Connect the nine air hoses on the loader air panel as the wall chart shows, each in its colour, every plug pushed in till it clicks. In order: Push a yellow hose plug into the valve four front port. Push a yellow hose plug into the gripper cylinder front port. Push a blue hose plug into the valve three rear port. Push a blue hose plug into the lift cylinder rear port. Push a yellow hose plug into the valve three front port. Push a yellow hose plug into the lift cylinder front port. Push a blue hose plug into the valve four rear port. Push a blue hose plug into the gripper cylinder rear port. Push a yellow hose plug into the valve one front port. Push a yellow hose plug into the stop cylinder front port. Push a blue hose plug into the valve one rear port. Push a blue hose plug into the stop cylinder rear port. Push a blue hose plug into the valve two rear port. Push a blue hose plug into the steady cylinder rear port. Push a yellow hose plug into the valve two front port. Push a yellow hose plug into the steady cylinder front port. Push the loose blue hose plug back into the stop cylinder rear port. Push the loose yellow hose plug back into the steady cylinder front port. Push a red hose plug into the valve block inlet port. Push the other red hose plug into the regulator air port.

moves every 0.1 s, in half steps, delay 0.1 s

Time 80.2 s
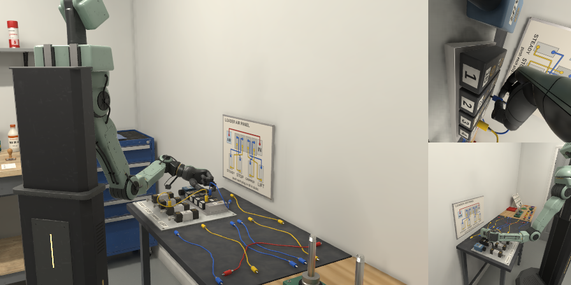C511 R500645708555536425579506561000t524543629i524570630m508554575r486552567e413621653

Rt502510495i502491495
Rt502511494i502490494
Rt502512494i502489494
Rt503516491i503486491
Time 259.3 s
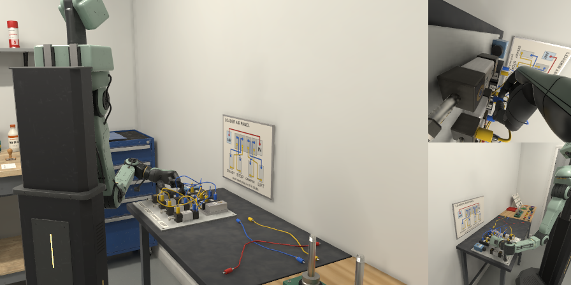C511 R463647708558543431579492561000t521542629i524569631m508554576r486552568e398627643

R502506499t502512494i502488493
Rt503513494i503487493
Rt503515493i503485492
Rt504516492i503485491
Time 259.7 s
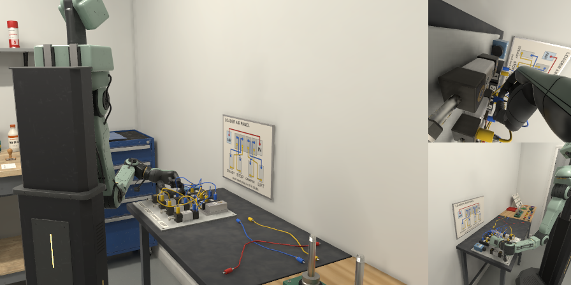C511 R463647708558543431579492561000t521543629i526569632m508554576r486552568e398627643

Rt504520489i503481487
R498506496i504480487
R498508496t505521488
R500512496
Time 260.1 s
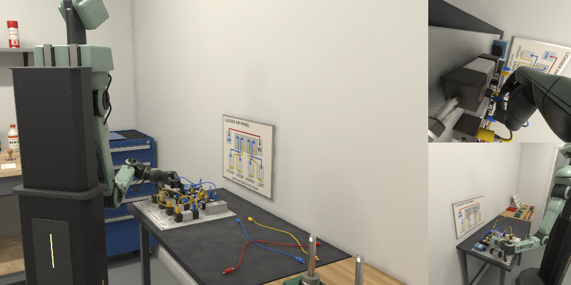C511 R462647708558543431579492561000t521543629i524569631m508554576r486552568e398627642

R500518496
R500526496498502501500
R500528496
R500520496
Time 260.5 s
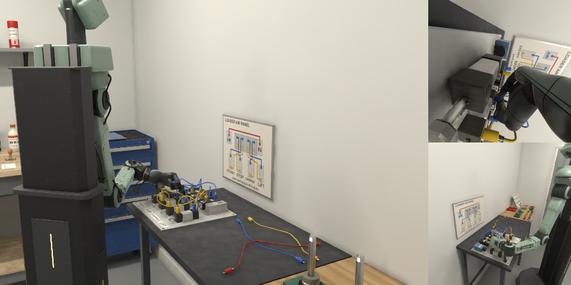C511 R462649708558543431579491560000t519544628i524569632m508554576r486552568e398627643

R499516494
R499508494
R500502496
hold
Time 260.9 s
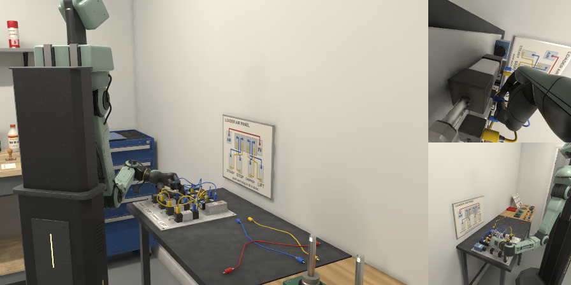C511 R462649708557543431579492560000t520544628i524569632m508554576r486552568e398627642

hold
hold
R500500500500500500500
hold
hold
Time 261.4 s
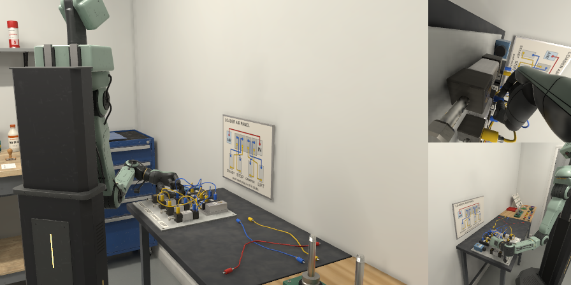C511 R462649708557543431579492560000t520543628i524569632m508554576r486552568e398627642

hold
R500500500
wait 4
Rt502511495i502489494
Rt499500500i500499500
Rt500499500i500501500
hold
Rt501499500i500501500
Rt501499500i500501500
Rt500495500i499505500m500500501r500500501
Rt501490500i499510499m500499506r500498505
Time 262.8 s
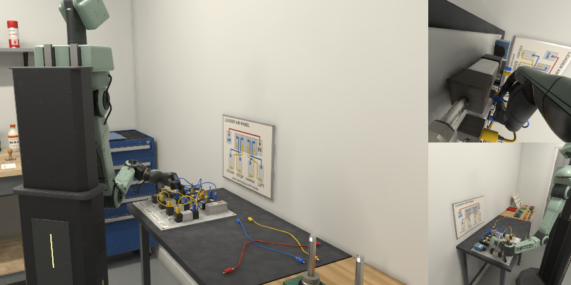C511 R462649708557543430579492560003t521541629i524572632m508554576r486552568e398627642

Rt501492501m500500507r500497508
Rt502497500i500504499m500500507r500497508
Rm500500507r500499506
Ri500498500m500499506r500500504
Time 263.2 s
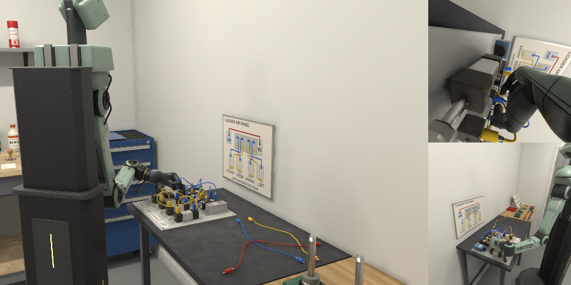C511 R462649708557543430579492560014t522534629i523580631m508553585r487549577e398627642

Rm500499505r500500503
hold
hold
R497500499
R492494502
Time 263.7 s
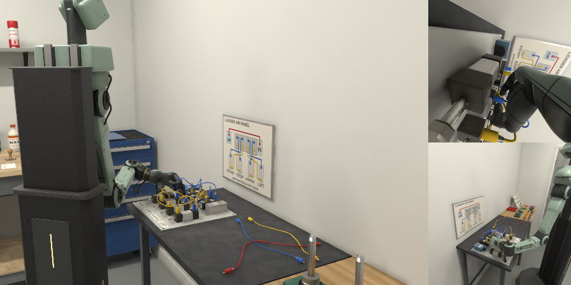C511 R462649708557543430579492560012t522534629i523579631m508552589r487549580e398627642

R489486510
R489470514
R489454514
R497440504506500504500
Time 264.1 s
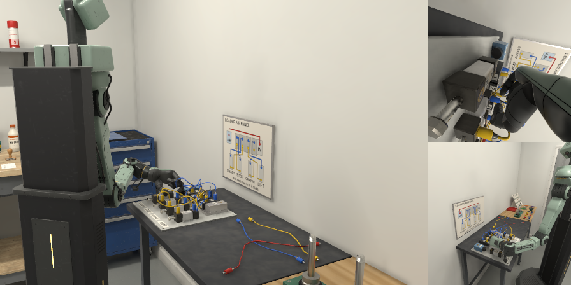C511 R460644710558543431579492561012t522534629i523579631m508552589r487549580e398626645

R512428489518500509500
R525426478530500514500
R533434472537498515500
R539440467539496516500
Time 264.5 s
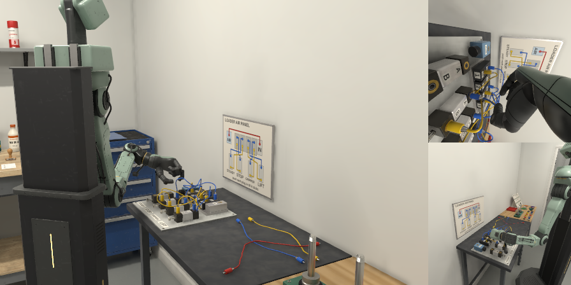C511 R463629708554559440580488559012t522534629i523579631m508552589r487549580e400627642

R544442464541496515500
R554448457541498515500
R563454448540498513500
R568462443538500512500
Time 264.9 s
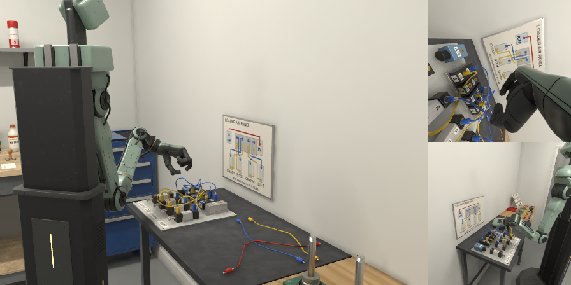C511 R474618700546581465580479556012t522534629i523579631m508552589r487549580e405629635

R569476442530502511500
R570488444525502510500
R569496442522504509500
R571498441520506508500
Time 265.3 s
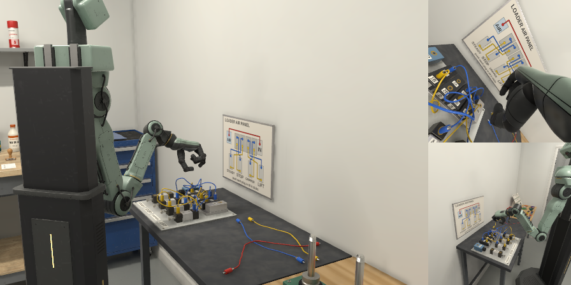C511 R489614688538591485583474550012t522534629i523579631m508552589r487549580e410629629

R573500440520506508500
R572504443521504510500
R570514444520502512500
R568522445520502512500
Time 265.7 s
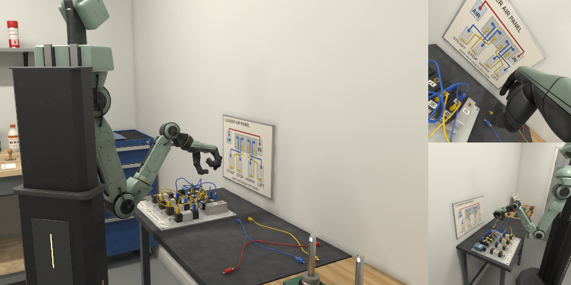C511 R505615676529596498586474543012t522534629i523579631m508552589r487549580e417629624

R565536447522502516500
R561558449525502523500
R559576452528500528500
R556586456531500534500
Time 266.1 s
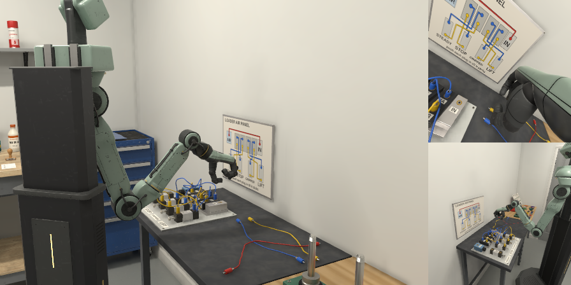C511 R519625665513598516590481539012t522534629i523579631m508552589r487549580e423628618

R552592458533502535500
R544594464532504531500
R533592472530504527500
R520580483520504517500
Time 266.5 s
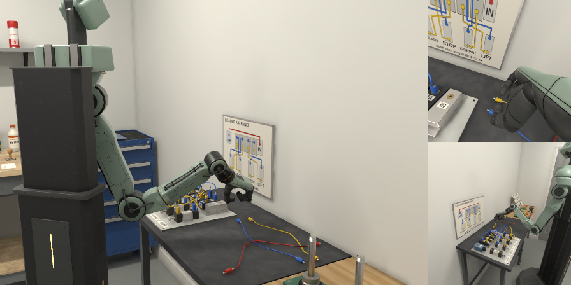C511 R529645657489591539594496535012t522534629i523579631m508552589r487549580e429627612

R510568493508502507500
R500550500
R497532504
R499516503
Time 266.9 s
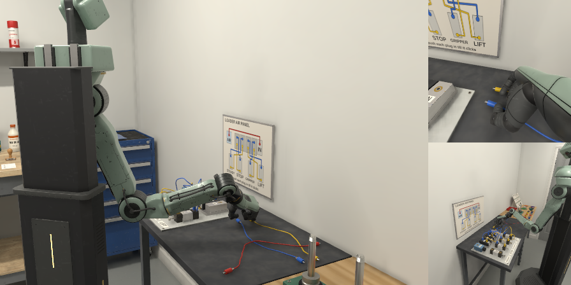C511 R531658655484587546594500534012t522534629i523579631m508552589r487549580e428627611

hold
hold
hold
R496512509
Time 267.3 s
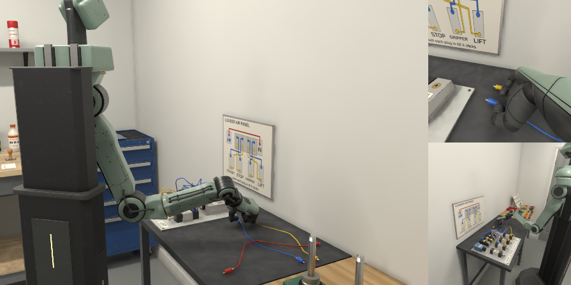C511 R531659656484588546594500534012t522534629i523579631m508552589r487549580e428627611

R493522517t500501500i500498500
R493526517t500499500i500499500
R496524509t500503499i501496498m500500499r500500499
R497514504t500501500i500498500m500501500r500499500
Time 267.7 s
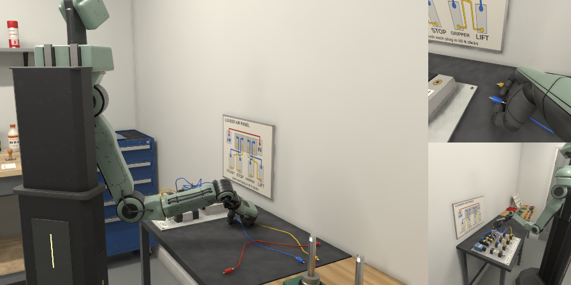C511 R529664659484588546594499534011t523535628i523577630m508552589r487549580e427627612

Rt499504500i500495500
Rt499503501i500496501r500500501
Rt499503501i500495500
Rt499503501i500495500
